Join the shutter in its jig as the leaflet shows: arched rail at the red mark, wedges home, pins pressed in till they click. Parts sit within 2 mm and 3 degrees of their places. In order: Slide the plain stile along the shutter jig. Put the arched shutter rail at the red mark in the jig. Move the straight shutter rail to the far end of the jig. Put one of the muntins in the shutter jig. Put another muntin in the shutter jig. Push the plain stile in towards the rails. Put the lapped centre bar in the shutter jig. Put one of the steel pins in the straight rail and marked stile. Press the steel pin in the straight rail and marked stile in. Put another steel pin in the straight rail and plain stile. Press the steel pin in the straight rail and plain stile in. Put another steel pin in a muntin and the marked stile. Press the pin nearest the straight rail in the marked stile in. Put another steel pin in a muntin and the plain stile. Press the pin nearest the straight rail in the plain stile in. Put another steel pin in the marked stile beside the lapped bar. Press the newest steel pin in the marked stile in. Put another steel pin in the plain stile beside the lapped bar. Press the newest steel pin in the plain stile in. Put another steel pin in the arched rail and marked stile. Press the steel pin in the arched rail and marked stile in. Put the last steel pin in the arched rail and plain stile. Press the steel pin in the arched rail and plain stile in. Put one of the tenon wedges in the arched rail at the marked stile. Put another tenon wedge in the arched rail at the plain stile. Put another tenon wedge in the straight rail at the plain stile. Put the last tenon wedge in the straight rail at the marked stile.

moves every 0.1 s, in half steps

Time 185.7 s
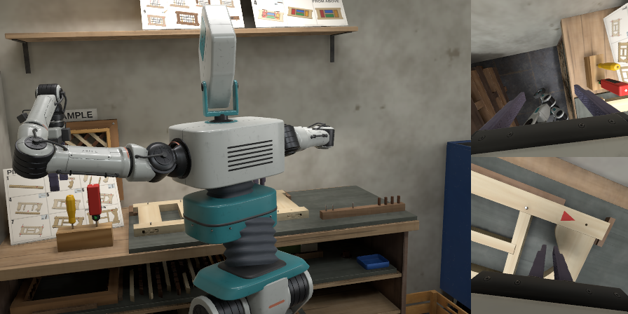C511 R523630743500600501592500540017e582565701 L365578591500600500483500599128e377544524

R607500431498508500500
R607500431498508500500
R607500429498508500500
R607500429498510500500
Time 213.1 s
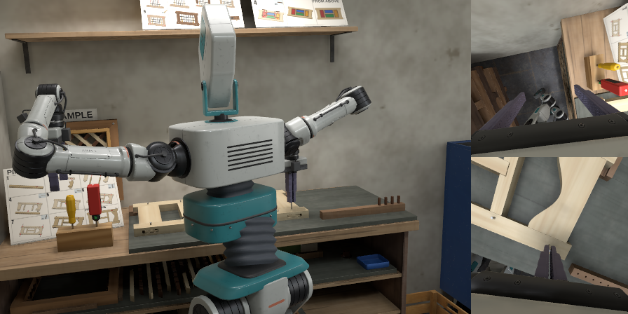C511 R550631703500600500589500546004e605528664 L365578591500600500483500599128e377544524

R500510500
R500510500
R500510500
R500510500
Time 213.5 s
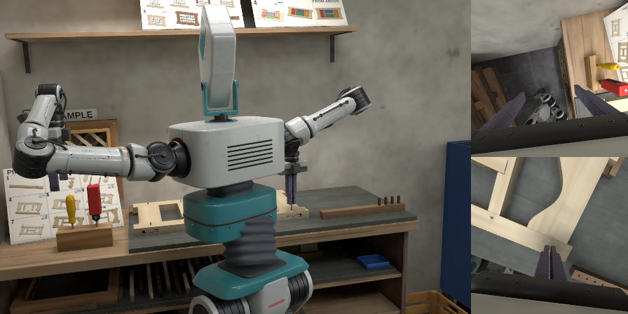C511 R550633703500600500589500546004e604529666 L365578591500600500483500599128e377544524

R500510500
R500510500
R500510500
R500508500
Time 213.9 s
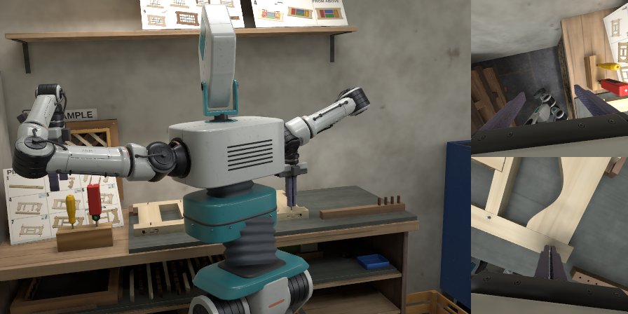C511 R550635703500600500589500546004e604530667 L365578591500600500483500599128e377544524

R500508500
R500508500
R500506500
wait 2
R502502500500500500513
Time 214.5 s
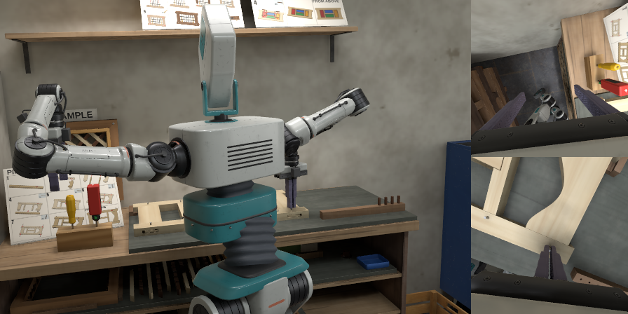C511 R550636703500600500589500546004e604530668 L365578591500600500483500599128e377544524

hold
hold
R500500500
R500498500
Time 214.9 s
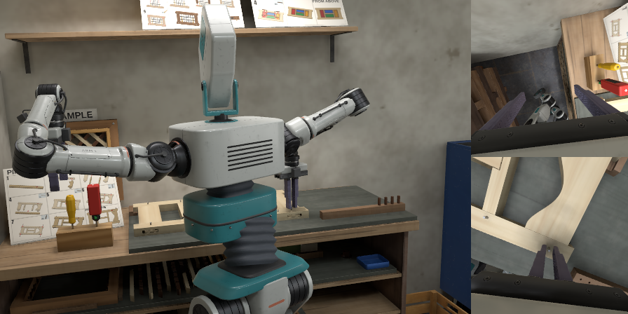C511 R551637703500600500589500546017e604530668 L365578591500600500483500599128e377544524

R500492500
R500484500
R503482503
R507484504
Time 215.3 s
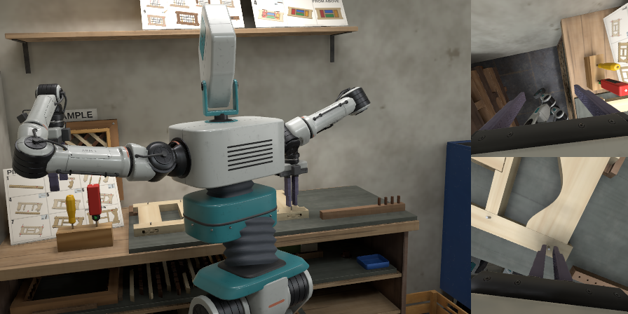C511 R551634703500600500589500546017e604529666 L365578591500600500483500599128e377544524

R513494507
R514506510
R511518507
R504524501
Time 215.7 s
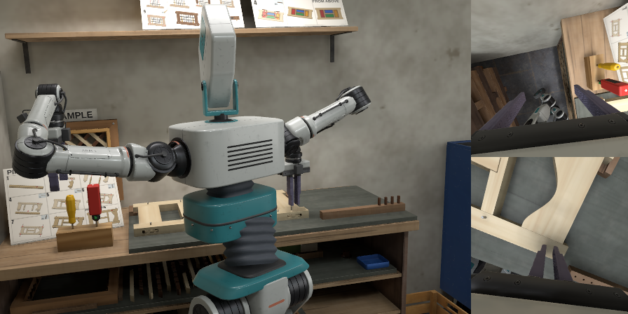C511 R553635705500600500589500546017e604529665 L365578591500600500483500599128e377544524

R500522498
R500522498
hold
hold
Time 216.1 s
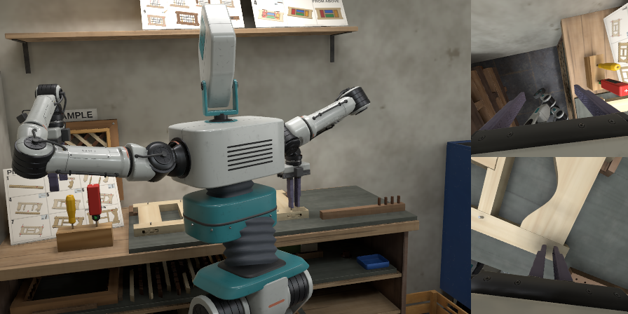C511 R553636705500600500589500546017e604529666 L364578590500600500483500599128e377544524

R502504499
R502496499
R500490500
R500484500
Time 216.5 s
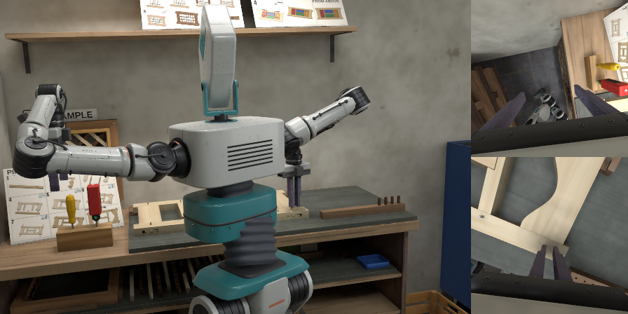C511 R553636705500600500589500546017e604529666 L365578591500600500483500599128e377544524

hold
hold
hold
R504490499
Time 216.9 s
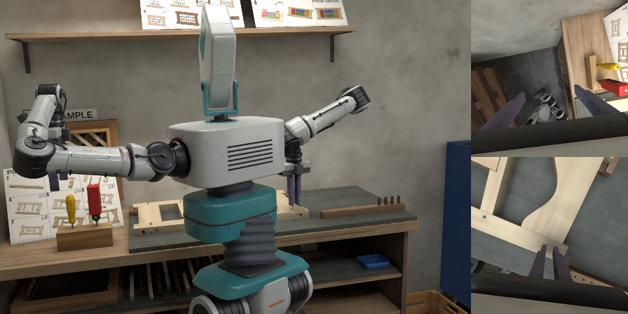C511 R554634705500600500589500546017e604528665 L365578591500600500483500599128e377544524

R516480500500500500503
R545476502500504500500
R573478505500508500500
R599484507500508500500e507478436
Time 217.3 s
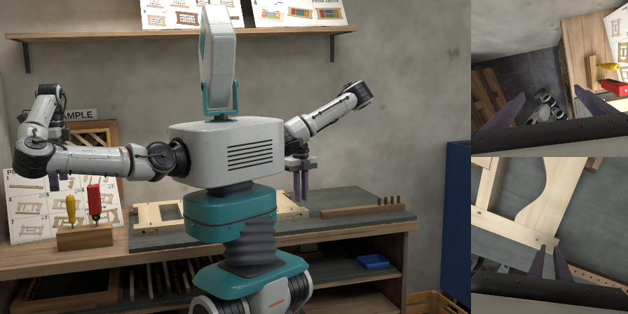C511 R563630705500600500590500544020e605523657 L365578591500600500483500599128e377544524

R617492507500510500500e506488438
R628496507500510500500e506494448
R630498508500510500500e507502461
R630500508500512498500e506508473
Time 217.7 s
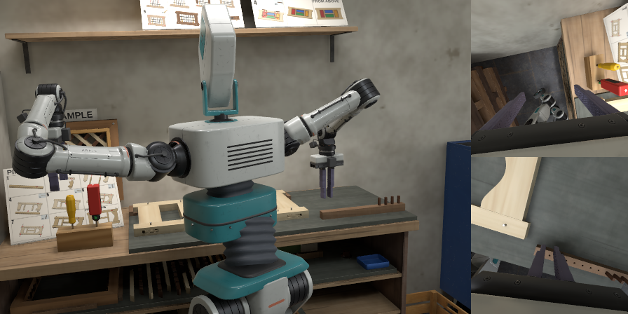C511 R590628707499600500593501537020e606522645 L365578591500600500483500599128e377544524

R628500507500512498500e508516483
R628498507500510498500e510522492
R626500507500510498500e512526501
R616502507500510498500
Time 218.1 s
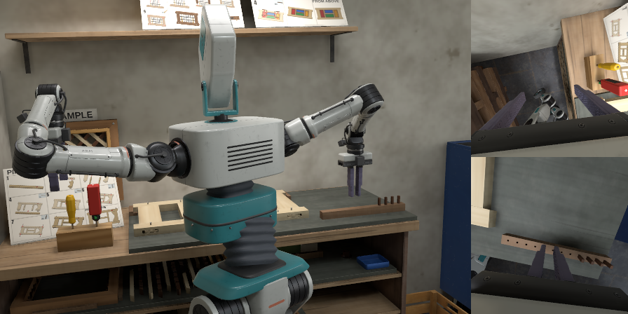C511 R618628708499600500596501529020e609527642 L365578591500600500483500599128e377544524

R603502506500508498500
R583500505499506498500
R562502506500506498500
R542504504
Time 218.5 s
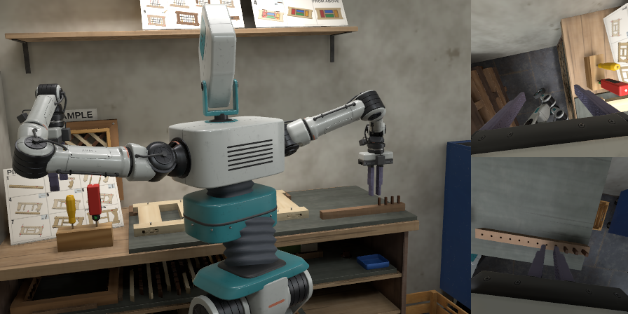C511 R637629710499600500597501523020e611532646 L365578591500600500483500599128e377544524

R524502502500502498500
R512502501
hold
R500500500
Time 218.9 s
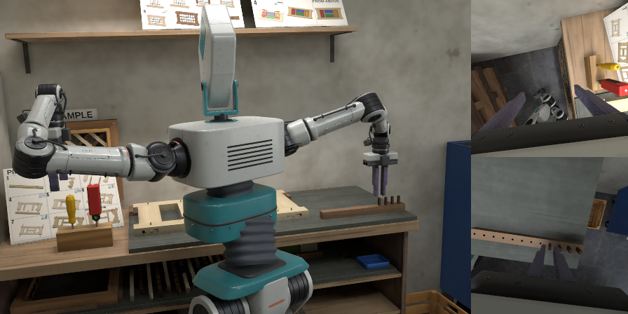C511 R641629710500600500597500522020e611534647 L365578591500600500483500598128e377544524

hold
hold
hold
R500512500
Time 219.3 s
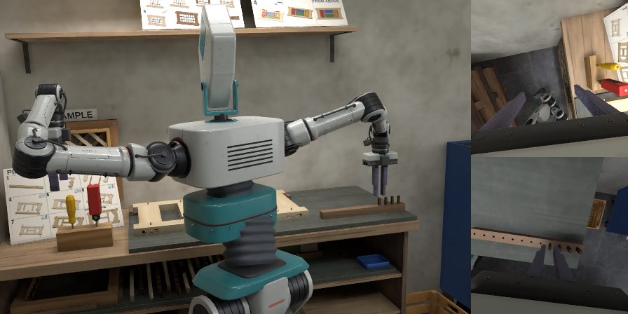C511 R641629710500600500597500522020e611533647 L365578591500600500483500599128e377544524

R500522500
R500524502
R502520500
R500512500
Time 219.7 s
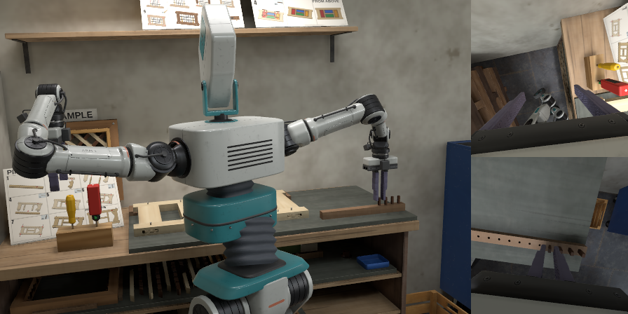C511 R641634710500600500597500522020e611535648 L365578591500600500483500599128e377544524

hold
hold
R500500500500500500479
hold
hold
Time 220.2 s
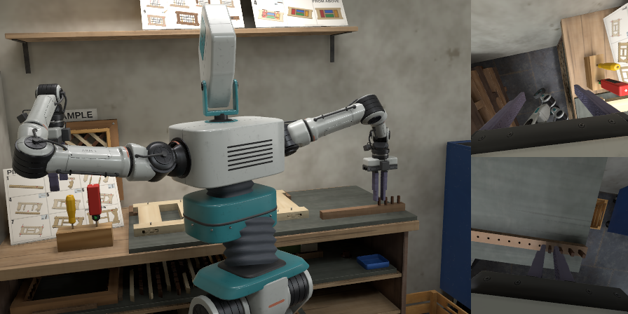C511 R641634710500600500597500522020e611535648 L365578591500600500483500599128e377544524

hold
hold
hold
hold
hold
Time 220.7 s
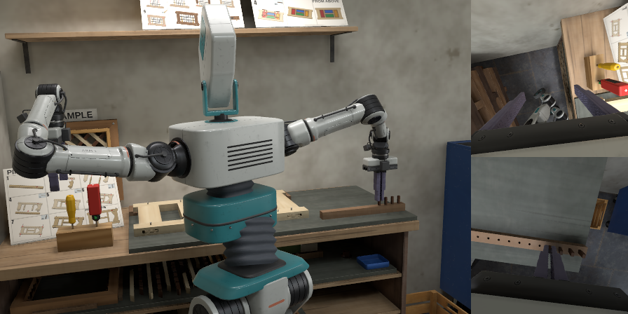C511 R641634710500600500597500522006e611535648 L365578591500600500483500599128e377544524

R500490500
R500476500
R500460500
R499452498
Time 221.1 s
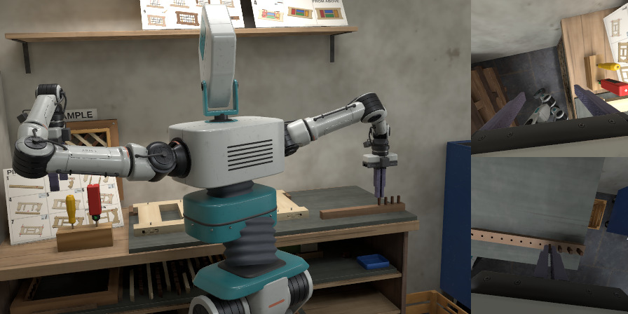C511 R641629710500600500597500522006e611533647 L365578591500600500483500598128e377544524

R492462492e496484483
R483478484e498486475
R470494470e496482466
R460508462e493478461
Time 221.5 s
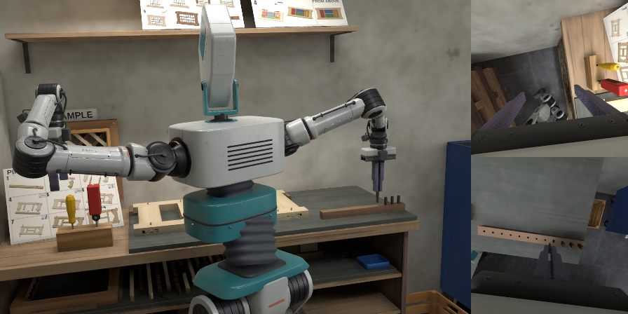C511 R637624706500600500597500522006e610529641 L365578591500600500483500599128e377544524

R465520467e496488472
R477528484e501500488
R486528515506502501500e504512499
R488522540514500503500
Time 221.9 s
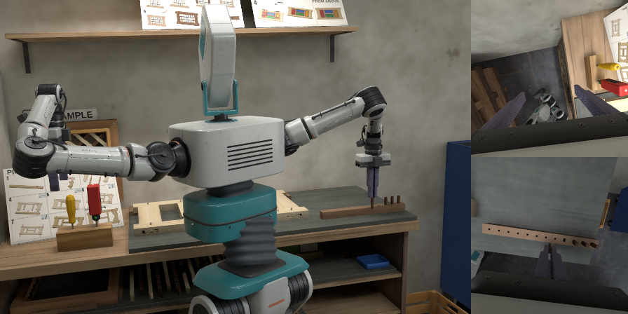C511 R631629703500600502598500522007e610528638 L365578591500600500483500599128e377544524

R488524553521500505500
R487532556529500507500
R489536547529500507500
R494536534525500506500
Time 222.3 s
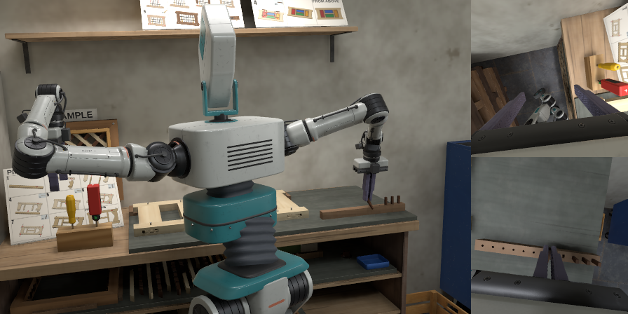C511 R629635713496598518598500522007e612534637 L365578591500600500483500599128e377544524

R497528522519500505500
R497520514514500503500
R498512508
R499506506504500501500
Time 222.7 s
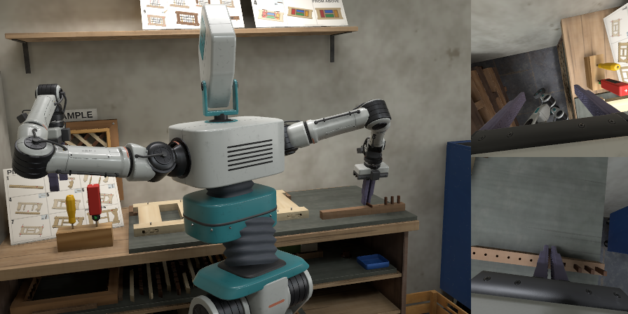C511 R628639716494596527598500522007e613538634 L365578591500600500483500598128e377544524

hold
hold
R498494501
R493482504
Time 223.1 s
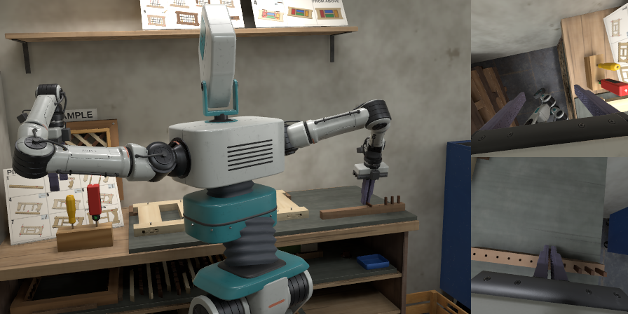C511 R628638716494596528598500522006e613538634 L365578591500600500483500598128e377544524

R471472518
R445472532
R419482549498498500500e494476544
R401492561496498499500e493480558
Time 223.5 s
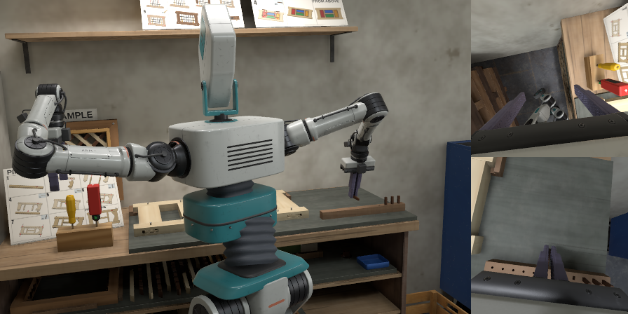C511 R614633725494596527598500522006e611533638 L365578591500600500483500599128e377544524

R394498567e489484573
R389500568498500500500e488496577
R390500567e488508579
R390502567498500500500e485518581
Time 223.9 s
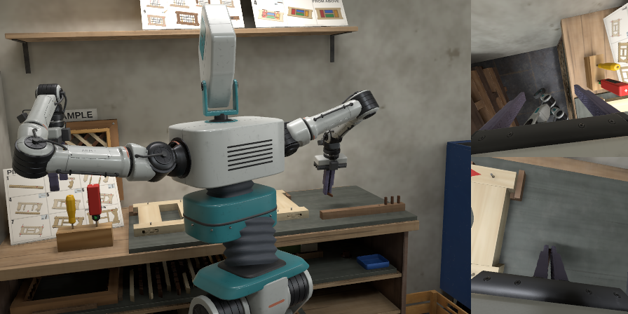C511 R590633740495597525597499522006e609532656 L365578591500600500483500599128e377544524

R392502567e482530584
R392502567498500501500e480546584
R391500569e476560585
R392500567498500500500e471570581
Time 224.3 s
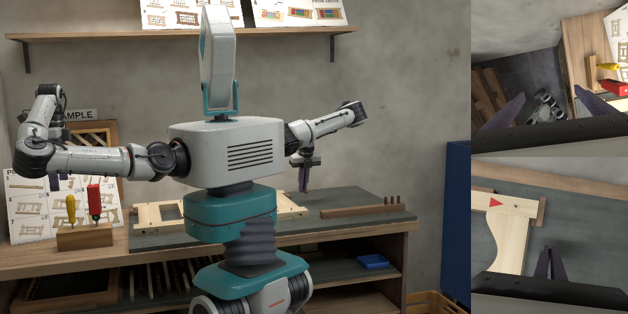C511 R565633755494597523597500522006e604542674 L365578591500600500483500599128e377544524

R402500559e463574578
R413502554
R428500545500500500500
R445500532
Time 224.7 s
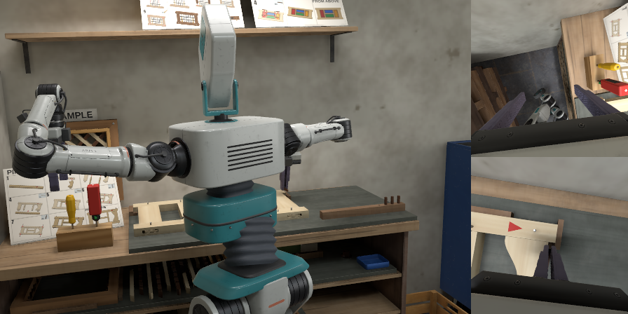C511 R547633765495598521597500522006e596557689 L365578591500600500483500599128e377544524

R464500522
R478500513
R490500506
hold
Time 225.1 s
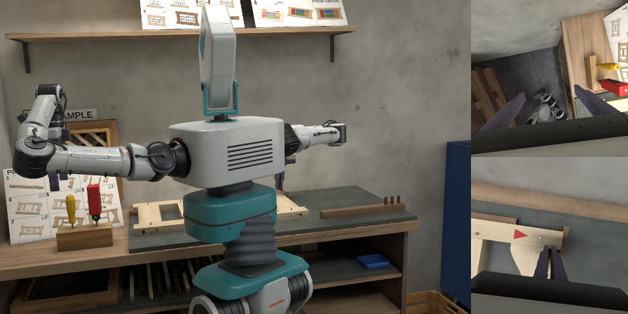C511 R543633768495597522598500522006e592562693 L365578591500600500483500599128e377544524

hold
R500500500
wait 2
R497500512
R494500527
R488502553
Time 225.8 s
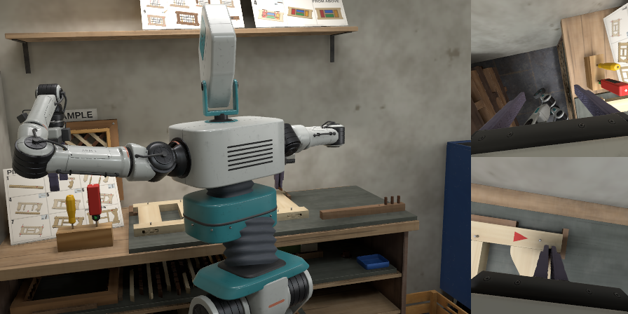C511 R543633771495598522597500522006e590564695 L365578591500600500483500598128e377544524

R483502574
R482506586
R482508586
R483514574
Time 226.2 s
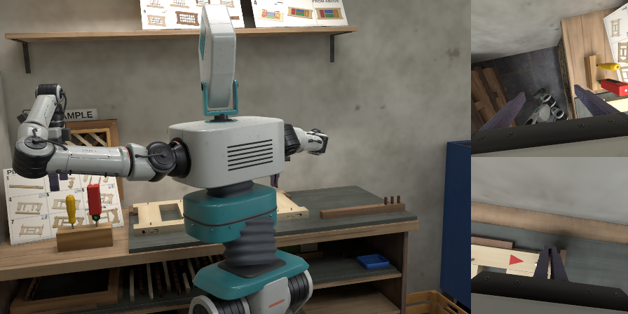C511 R539634788494598520597501523006e573572705 L365578591500600500483500599128e377544524

R486522558
R494534536
R498542516
R503536507
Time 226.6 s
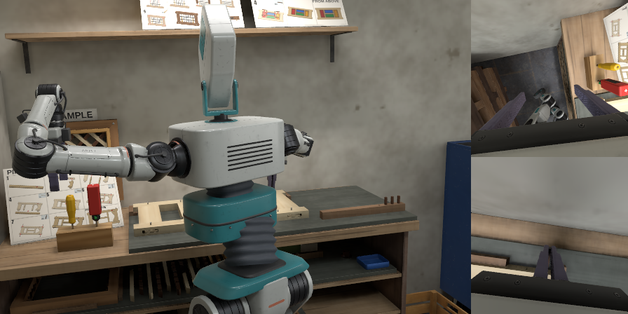C511 R537641796495598521597500522006e562575710 L365578591500600500483500599128e377544524

R501524502
R500512500
hold
hold
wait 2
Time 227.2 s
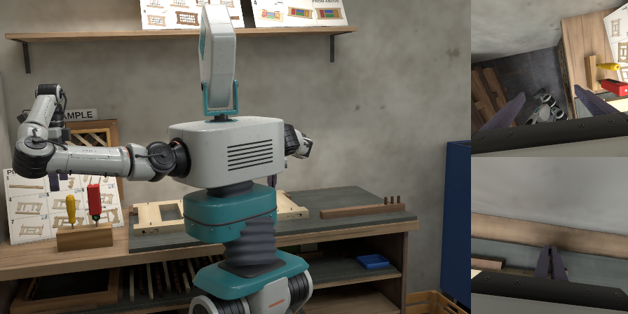C511 R537645797495597522597500522006e561576710 L365578591500600500483500598128e377544524

R500500498
R501498494
R500498492
R500500490
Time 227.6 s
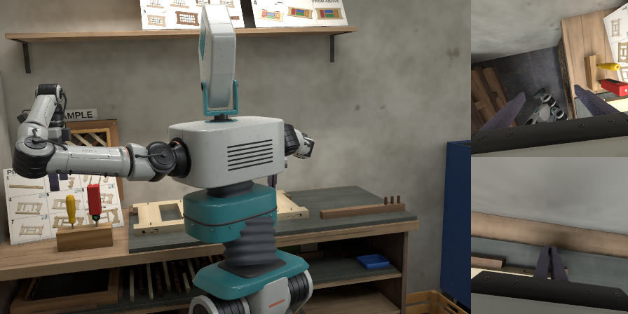C511 R537644796495597522597500522006e563576709 L365578591500600500483500599128e377544524

R503500488
R503500488
R503500488
R502502490
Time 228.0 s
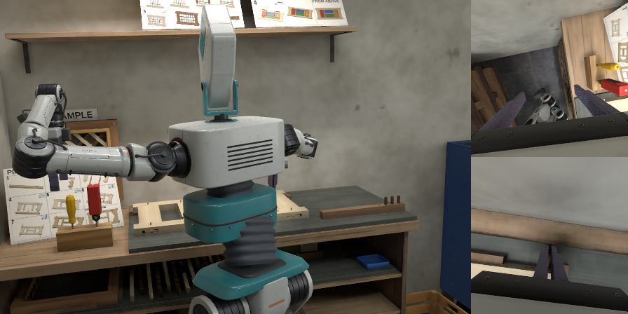C511 R537644793495597522597500522006e566576708 L365578591500600500483500599128e377544524

R502502490
R503502488
R503502488
R503502486500502500500
